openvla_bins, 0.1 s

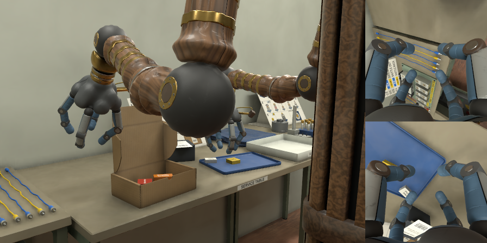R 169 103 1411, -1 99 16, -96 4 -27, 68, tips 0 -43 179, 44 0 179, 0 44 179, -44 0 179. L -269 34 978, -35 79 50, 93 34 12, 70, tips 0 45 179, 45 0 179, 0 -44 179, -44 0 178. Base. Camera 442, 0 -99 -17

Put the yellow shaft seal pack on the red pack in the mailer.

139 126 149 129 116 126 89 128 128 128 128 128 128 128 128 128 128 128 128 128 128 128 128 128 128 91 128 128 128 128 128 128 128 128 128 128 128 128 128 128 128
